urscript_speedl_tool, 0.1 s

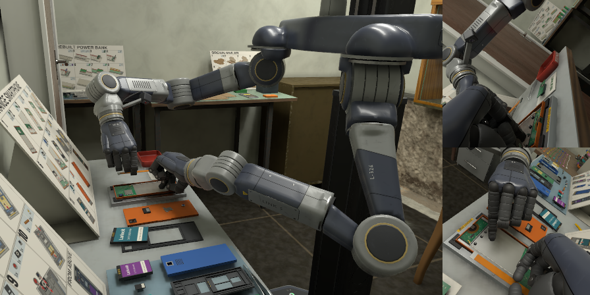R -216 345 844, 11 99 4, 44 -1 -90, 0, tips 18 37 107, 19 54 108, 6 44 68, -10 41 60, -22 40 54. L -133 358 811, -56 77 30, 43 58 -70, 0, tips 21 -44 80, 17 -48 124, 6 -44 75, -10 -40 66, -22 -39 60. Base. Camera 380, 1 30 95, 100 -3 0

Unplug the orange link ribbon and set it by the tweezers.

speedl(in_tool([-0.067, -0.137, 0.038, -0.25, -0.03, 0.01]), a=5) # right
rq_move(255) # right
set_thumb([0.000, 0.000, 0.000]) # right
set_index([0.000, 0.000, 0.000]) # right
set_middle([0.000, 0.000, 0.000]) # right
set_ring([0.000, 0.000, 0.000]) # right
set_little([0.000, 0.000, 0.000]) # right
speedl(in_tool([0.000, 0.000, 0.000, 0.00, 0.00, 0.00]), a=5) # left
rq_move(255) # left
set_thumb([0.000, 0.000, 0.000]) # left
set_index([0.000, 0.000, 0.000]) # left
set_middle([0.000, 0.000, 0.000]) # left
set_ring([0.000, 0.000, 0.000]) # left
set_little([0.000, 0.000, 0.000]) # left
set_base([0.000, 0.000, 0.00])
